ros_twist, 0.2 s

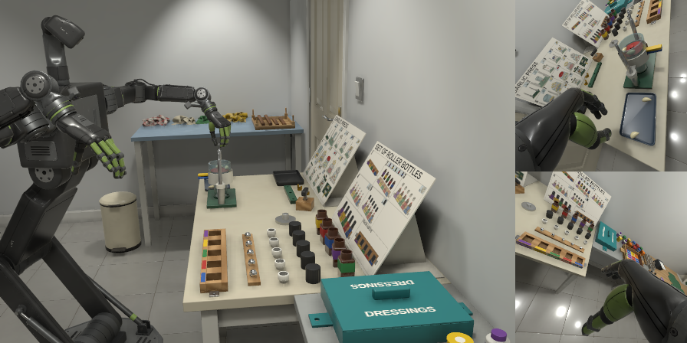R 363 -425 313, -1 0 -100, 100 0 -1, 96, tips 15 -12 123, 21 106 124, 4 106 125, -13 107 122, -28 104 102. L 397 505 167, 0 -1 -100, -85 53 0, 25, tips 15 -27 124, 24 -67 125, 6 -67 125, -10 -40 66, -21 -39 59. Base. Camera 924 -1377 597, -18 94 -28, 98 18 -3

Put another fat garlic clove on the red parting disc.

right_twist: {linear: {x: 0.000, y: 0.000, z: 0.000}, angular: {x: 0.00, y: 0.00, z: 0.00}}
right_gripper: {position: 0.096}
right_thumb: {thumb_x: 0.000, thumb_y: 0.000, thumb_z: 0.000}
right_index: {index_x: 0.000, index_y: 0.000, index_z: 0.000}
right_middle: {middle_x: 0.000, middle_y: 0.000, middle_z: 0.000}
right_ring: {ring_x: 0.000, ring_y: 0.000, ring_z: 0.000}
right_little: {little_x: 0.000, little_y: 0.000, little_z: 0.000}
left_twist: {linear: {x: -0.015, y: 0.057, z: -0.205}, angular: {x: 0.01, y: 0.02, z: 0.10}}
left_gripper: {position: 0.025}
left_thumb: {thumb_x: 0.000, thumb_y: 0.000, thumb_z: 0.000}
left_index: {index_x: 0.000, index_y: 0.000, index_z: 0.000}
left_middle: {middle_x: 0.000, middle_y: 0.000, middle_z: 0.000}
left_ring: {ring_x: 0.000, ring_y: 0.000, ring_z: 0.000}
left_little: {little_x: 0.000, little_y: 0.000, little_z: 0.000}
cmd_vel: {linear: {x: 0.000, y: 0.000}, angular: {z: 0.00}}
